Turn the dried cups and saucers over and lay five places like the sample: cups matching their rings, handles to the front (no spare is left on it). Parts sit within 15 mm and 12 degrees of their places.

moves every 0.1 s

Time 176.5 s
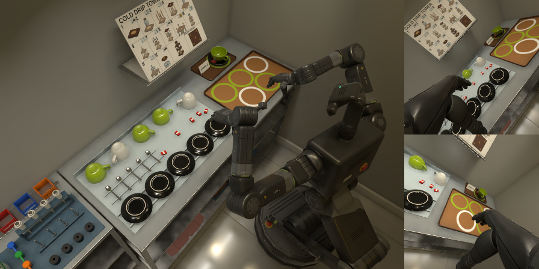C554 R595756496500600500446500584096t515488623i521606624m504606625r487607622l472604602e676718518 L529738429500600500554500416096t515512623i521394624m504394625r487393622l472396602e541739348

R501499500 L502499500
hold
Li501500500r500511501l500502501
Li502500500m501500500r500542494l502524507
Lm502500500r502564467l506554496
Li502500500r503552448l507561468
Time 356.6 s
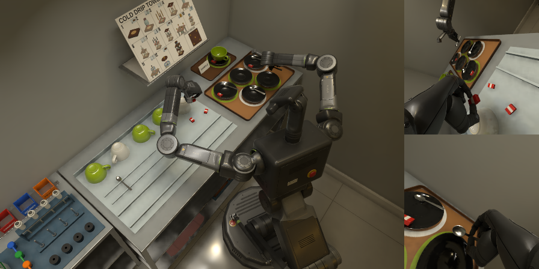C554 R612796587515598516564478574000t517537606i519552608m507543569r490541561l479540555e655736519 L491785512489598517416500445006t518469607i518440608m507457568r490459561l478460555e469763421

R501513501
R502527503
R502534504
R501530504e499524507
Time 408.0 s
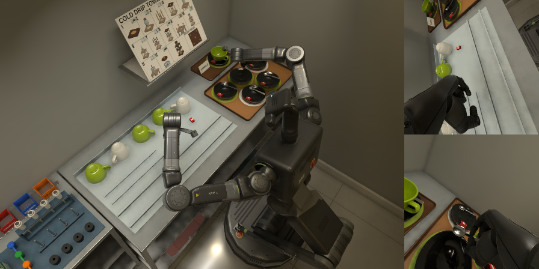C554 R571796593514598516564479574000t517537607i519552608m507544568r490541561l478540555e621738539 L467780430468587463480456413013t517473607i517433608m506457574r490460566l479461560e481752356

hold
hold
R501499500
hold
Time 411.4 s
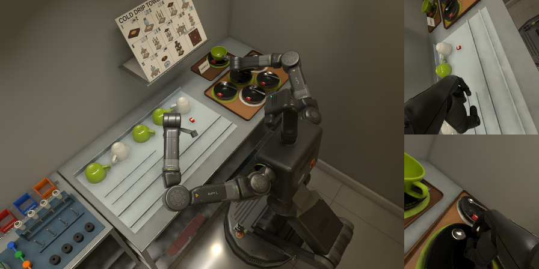C554 R572814596514598516564479574007t518531606i518563608m506543573r490540566l479539559e619748542 L467780431468587463480456413013t517473607i517433608m506457574r490460566l479461560e481752356

R501483499
R500472499
R499465498t500497500i500503500
R493467491501500501500t499493501i499507500
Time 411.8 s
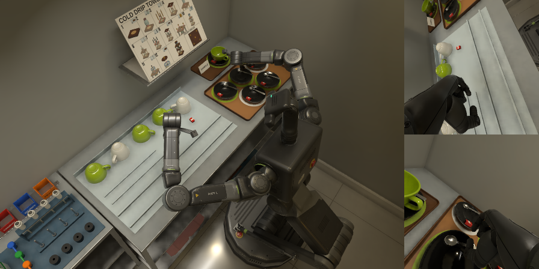C554 R571802596514598516564479574009t518530606i518564608m506543574r490540566l479539559e621744541 L467780431468587463480456413013t517473607i517433608m506457574r490460566l479461560e481752356

R486475481501500502500i499506500
R477486470500499503500t499496500
R470494462500499504500
R466499458500499504500
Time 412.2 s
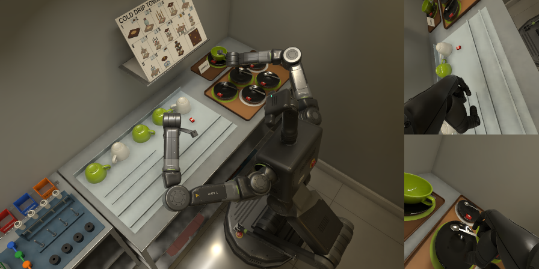C554 R561797583509598517564481575017t517525606i517569608m506543574r490540566l479539559e617740539 L467780431468587463480456413013t517473607i517433608m506457574r490460566l479461560e481752356

R466500457500499504500
R466500457500499505500
R467500458500499505500e473496492
R467501457500499505500e471495490
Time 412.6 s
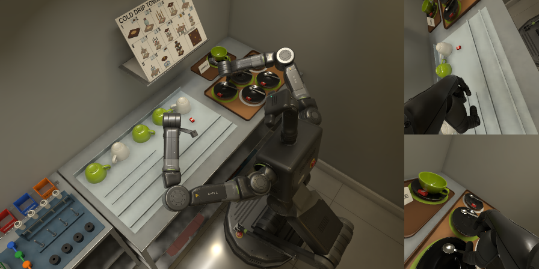C554 R546798565502598518564485575017t517525606i517569608m506543574r490540566l479539559e608739537 L467780431468587463480456413013t517473607i517433608m506457574r490460566l479461560e481752356

R467500457500499505500e469495488
R467500458500499505500e468493485
R466500458500499505500e466492482
R466500458500499505500e466495481
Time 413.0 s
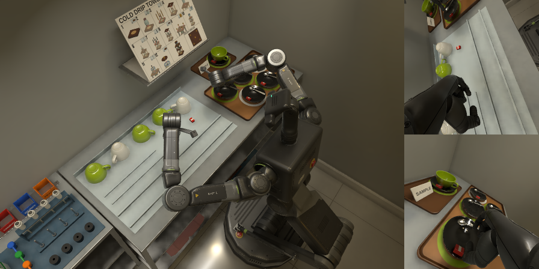C554 R532798546495598518564489576017t517525606i517569608m506543574r490540566l479539559e595735530 L467780430468587463480456413013t517473607i517433608m506457574r490460566l479461560e481752356

R467500458500499505500e466492477
R467501458500499504500e466493474
R467499458500499505500
R467501458500499505500
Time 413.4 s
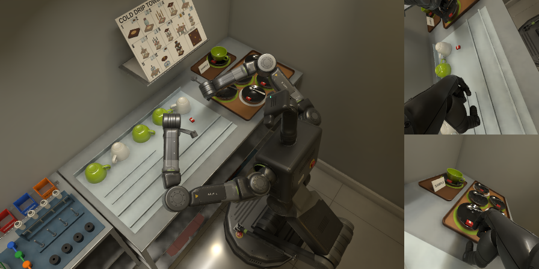C554 R517799528488598518563493577017t517525606i517569608m506543574r490540566l479539559e581734520 L467781430469587463480456413013t517473607i517433608m506457574r490460566l479461560e480752356

R466498459500499505500
R468500458500499505500
R468501458500499505500
R467500459500499505500e470517472
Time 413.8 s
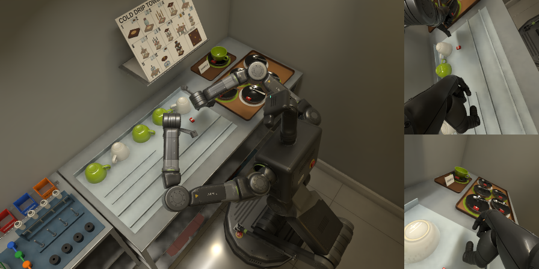C554 R503799510482597519563497578017t517525606i517569608m506543574r490540566l479539559e569736508 L467780430468587463480456413013t517473607i517433608m506457574r490460566l479461560e480752356

R468501460500498505500e472526476
R476500469500499504500e479526482
R485501479500499503500e485520487
R493499490e491511492
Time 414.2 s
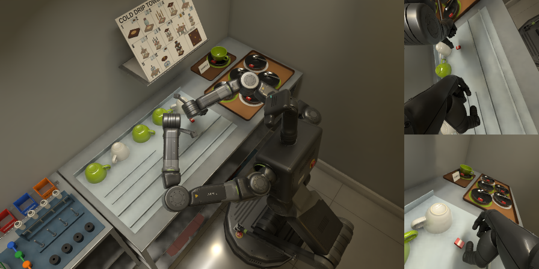C554 R493800498477596518562500579017t517525606i517569608m506543574r490540566l479539559e560745500 L467781430469587463479456413013t517473607i517433608m506457574r490460566l479461560e481752356

hold
hold
hold
hold
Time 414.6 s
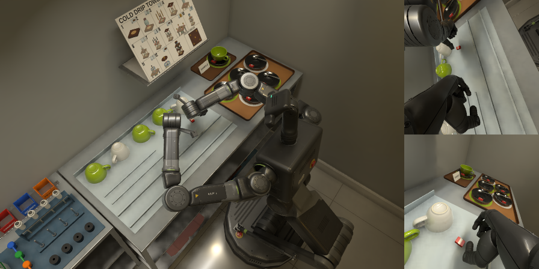C554 R493800498477596518562500579017t517525606i517569608m506543574r490540566l479539559e559746500 L467780430468587463480456413013t517473607i517433608m506457574r490460566l479461560e481751356

R498513503500501500500e496516500
R495526506e494526500
R494532507e494529499
R495527506501501501500e495527498
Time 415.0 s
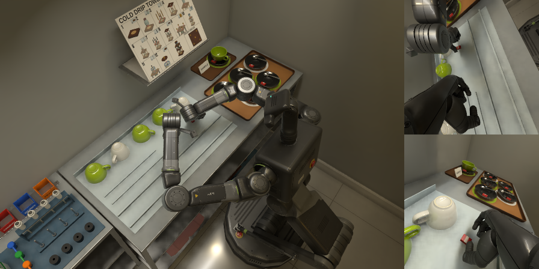C554 R490810500477596518563500578017t517525606i517569608m506543574r490540566l479539559e557754500 L467780430468587463480456413013t517473607i517433608m506457574r490460566l479461560e481752356

R498522504e496522498
R500514502t500503500i500497500e498513499
R501509501t501505500i501495500
R501507500i501495500
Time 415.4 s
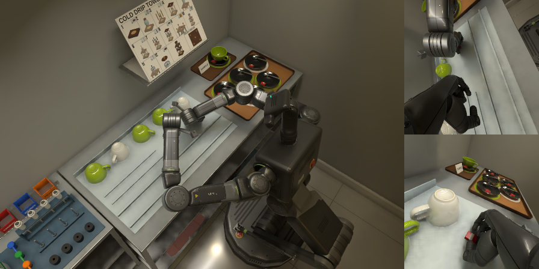C554 R490817501477595519563500578012t517528606i517566608m506543574r490540566l479539559e557761500 L467780430468587463480456413013t517473607i517433608m506457574r490460566l479461560e481752356

R501503500i501495500
Ri500495500
R502499500t500501500i500495500
Rt500502500i501495500
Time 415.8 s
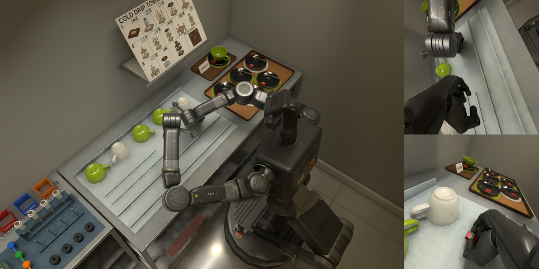C554 R490817501477595519563500578007t518530606i518561608m506543574r490540566l479539559e557761500 L467780430468587463480456413013t517473607i517433608m506457574r490460566l479461560e481752356

Rt500503500i501495500
Rt500501499i500498499
Ri500498498m500500497r500500498l500500498
R501498500r500500497
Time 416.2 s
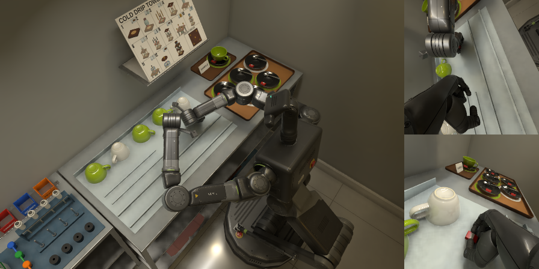C554 R490817501477595519563500578006t518530606i518560608m506543573r490540565l479539558e557761500 L467780430468587463480456413013t517473607i517433608m506457574r490460566l479461560e481752356

R501492500t500503499i500496499m500500497l500500497
R501483500m500500497r500500497
R502471500
R504463501i501496498m500500498r500501498l500501498
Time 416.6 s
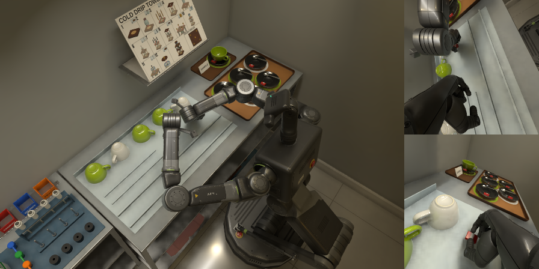C554 R490809501477595519563500578005t518531607i518560609m506543569r490540562l478539556e557758500 L467780430468587463480456413013t517473607i517433608m506457574r490460566l479461560e481752356

R509463507499499501500
R516469516498499502500
R527481527497499503500e528478533
R535491535496498504500e539471539
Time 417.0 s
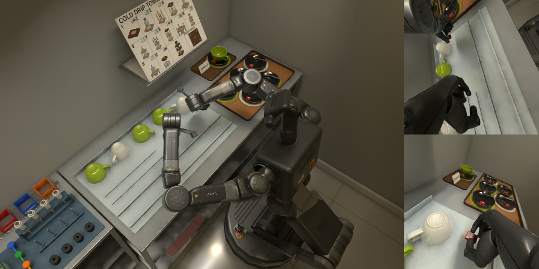C554 R497798509473595516562504579005t518531607i518560609m506543569r490541561l478540555e564749509 L467780430469587463480456413013t517473607i517433608m506457574r490460566l479461560e481752356

R541496541495498505500e547469540
R542498542494498505500e550475537
R541497541494497504500e552481533
R541498541495497504500e553492532
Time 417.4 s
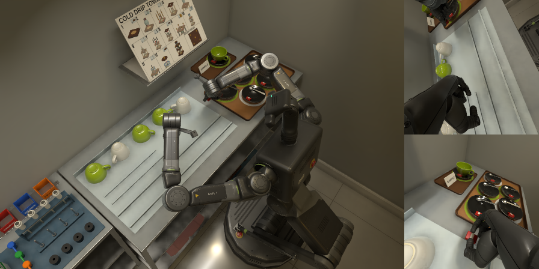C554 R514798526466594507558515580005t518531607i518560609m506543569r490541561l478540555e585737525 L467780430468587463480456413013t517473607i517433608m506457574r490460566l479461560e481752356

R542498542495498505500e557500530
R542499542495498505500e556505526
R542498542495498504500
R541497541495498505500
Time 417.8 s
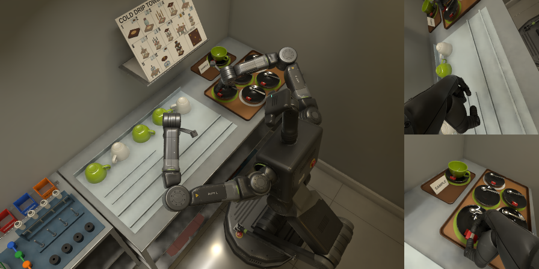C554 R530797544460591499554525581005t518531607i518560609m506543569r490541561l478540555e610738537 L467780430468587463480456413013t517473607i517433608m506457574r490460566l479461560e481751356

R541498541495498505500
R541498542495497505500
R541498542496497505500
R541498542496498505500
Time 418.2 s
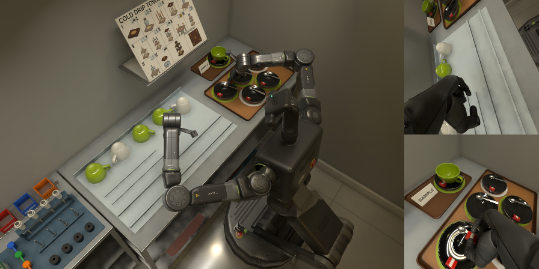C554 R547797562453588491548534580005t518531607i518560609m506543569r490541561l478540555e633745542 L467780431468587463480456413013t517473607i517433608m506457574r490460566l479461560e481751356

R540498541495498505500
R538499539495498504500
R531499531497498504500
R521498520498499503500
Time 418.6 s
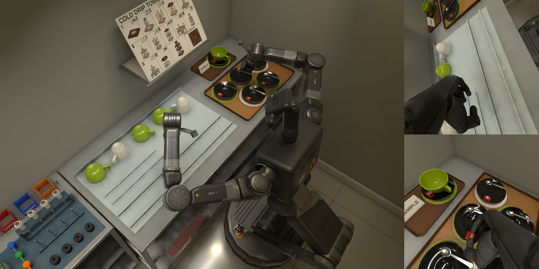C554 R560797577448584484544542579005t518531607i518560609m506543569r490541561l478540555e649751541 L467780431468587463480456413013t517473607i517433608m506457574r490460566l479461560e481751356

R510498509
R503498502
hold
hold
hold
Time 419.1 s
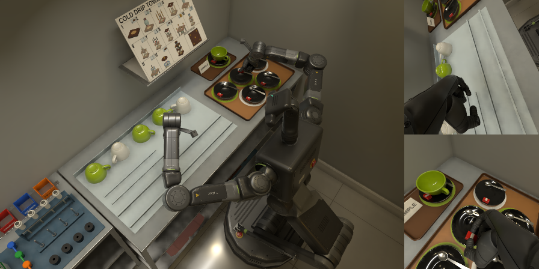C554 R562797578448584483544543579005t518531607i518560609m506543569r490541561l478540555e651752540 L467780431468587463480456413013t517473607i517433608m506457574r490460566l479461560e481751356

hold
hold
R499498498
hold
hold
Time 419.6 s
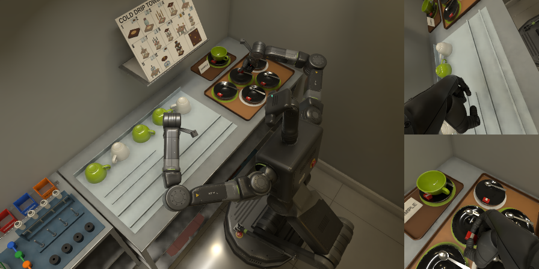C554 R561796578448584483544543579005t518531607i518560609m506543569r490541561l478540555e651752540 L467780431468587463480456413013t517473607i517433608m506457574r490460566l479461560e481751356

hold
R495512498
R490525497500499500500
R488531497
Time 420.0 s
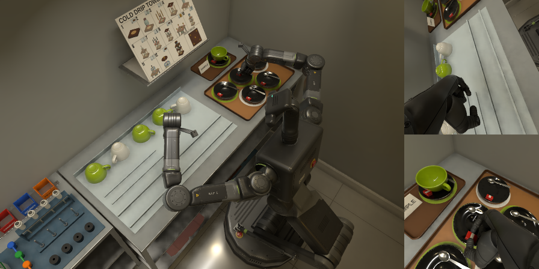C554 R559803578448584483543543579005t518531607i518560609m506543569r490541561l478540555e649753541 L467780431468587463480456413013t517473607i517433608m506457574r490460566l479461560e481751356

R489527498
R493520498500500500500
R497512498
R499507499
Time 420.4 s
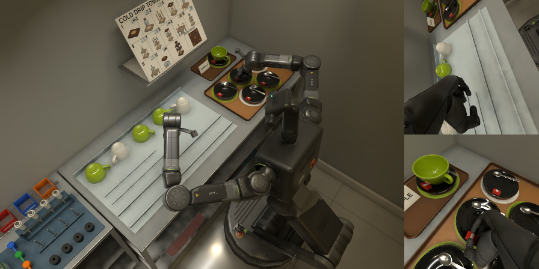C554 R556811577448584483543543579005t518531607i518560609m506543569r490541561l478540555e646756542 L467780431468587463480456413013t517473607i517433608m506457574r490460566l479461560e481751356

R500505499
R500504499
R500503499t500502499i500497499
Rt500501500i500499500
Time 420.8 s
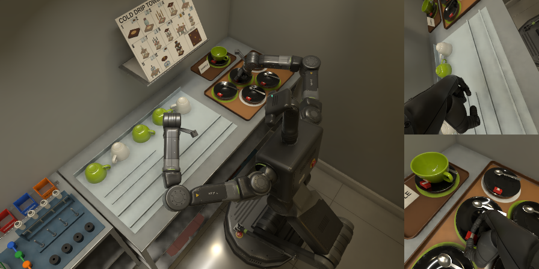C554 R556813577448584483543543579005t518531607i518560609m506543569r490541561l478540555e646756542 L467780431468587463480456413013t517473607i517433608m506457574r490460566l479461560e481751356

Rt500499500i500501500
Rt500498500
Rt500497501i500502500
R500499499t500497501i500503500
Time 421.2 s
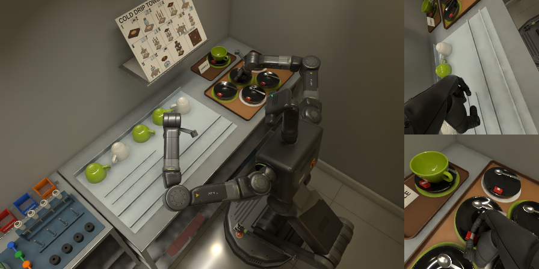C554 R556814577448584483543543579008t518529607i518562609m506543569r490541561l478540555e646756542 L467780431468587463480456413013t517473607i517433608m506457574r490460566l479461560e481751356

R500499499500500500500t499495500i499507499m500500501r500500501l500500501
Rt499498499i499505499m500500503r500500502l501499502
Rm500500504l501499503
Rm500500504r500500502l501499503
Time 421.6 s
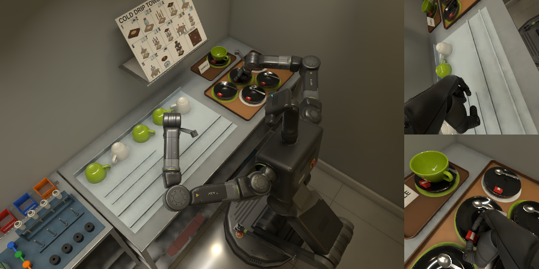C554 R556814577448584482543543579014t517526607i517567608m506543572r490541563l479539557e646756542 L467780431468587463480456413013t517473607i517433608m506457574r490460566l479461560e481751356

Rr500500502
Rr500500502l500500502
R501498499r500500502
hold
R501497500m500500501
R500496500
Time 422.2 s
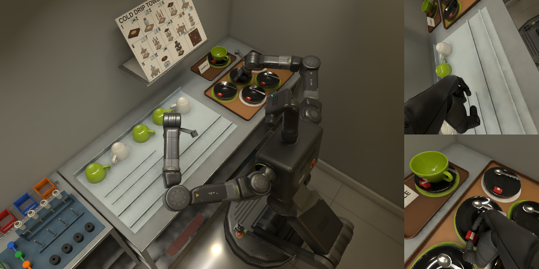C554 R556814577448584482543543579014t517527607i517567608m506543574r490541566l478539559e646756542 L467780431468587463480456413013t517473607i517433608m506457574r490460566l479461560e481751356

R501495500
R501490500e498494500
R502484501
R501474500
